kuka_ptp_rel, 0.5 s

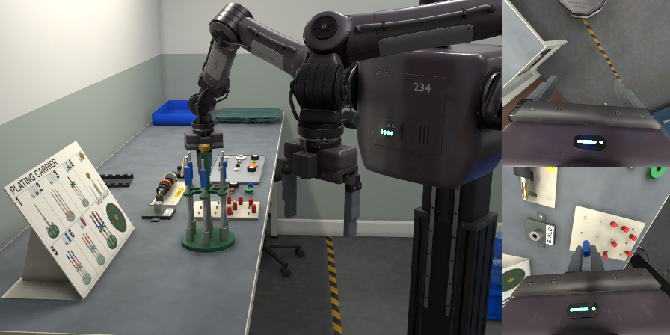R joints 143 55 93 84 42 32 57, 77 -725 135, 0 -1 -100, -87 49 0, 15. L joints 129 17 -118 90 -75 37 158, 506 77 314, 0 0 -100, 0 100 0, 110. Torso joints 733. Base. Camera 1198 642 659, -67 -69 -28, -72 70 -1

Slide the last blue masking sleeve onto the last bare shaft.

R: PTP_REL {A1 -0.97, A2 -23.32, A3 -4.56, A4 21.08, A5 6.35, A6 0.95, A7 -6.28}
R: GRIP(0.0)
L: PTP_REL {A1 0.10, A2 -0.07, A3 0.08, A4 0.02, A5 -0.08, A6 0.07, A7 0.06}
